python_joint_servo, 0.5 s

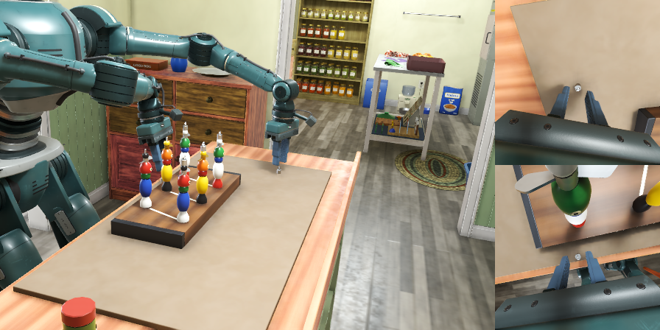R joints 83 -10 -104 99 67 -84 112, 318 126 62, 25 0 -97, 1 -100 0, 31. L joints 87 36 -108 52 100 -73 -5, 594 344 54, 0 0 -100, -34 -94 0, 30. Torso joints 405. Base. Camera 877 -997 508, -26 91 -33, 95 29 6
right.servo_j([1.450, -0.178, -1.820, 1.719, 1.174, -1.462, 1.956])
right.gripper.move(0.031)
left.servo_j([1.511, 0.634, -1.879, 0.908, 1.746, -1.272, -0.089])
left.gripper.move(0.030)
torso.move(0.405)
base.move(0.000, 0.000, 0.000)

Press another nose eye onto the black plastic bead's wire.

right.servo_j([1.428, -0.182, -1.840, 1.702, 1.151, -1.443, 1.954])
